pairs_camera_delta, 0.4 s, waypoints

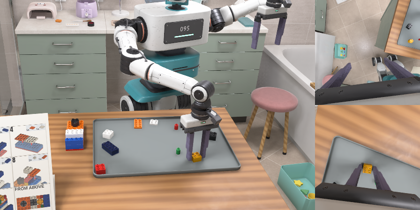R 139 181 1389, -4 88 48, -93 14 -34, 44. L 475 -268 1677, -5 88 48, -87 20 -45, 128. Base. Camera 838, 5 -88 -48

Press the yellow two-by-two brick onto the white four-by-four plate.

R: position x=+0 y=-6 z=-3 grip=-44
